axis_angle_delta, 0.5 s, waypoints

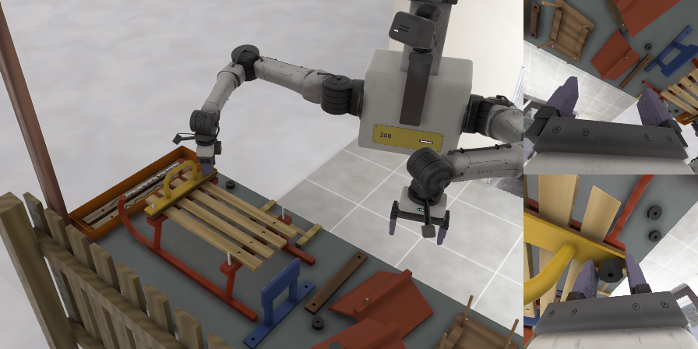R 229 -618 203, 1 0 -100, -97 -26 -1, 44. L 599 63 436, 0 0 -100, 0 -100 0, 94. Base. Camera 1547 21 1298, -75 -26 -62, -31 95 -2

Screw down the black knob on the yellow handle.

right position: 0.0 0.0 0.0; gripper: 2.3
left position: 0.0 0.0 0.0
base: 0.0 0.0 0.0
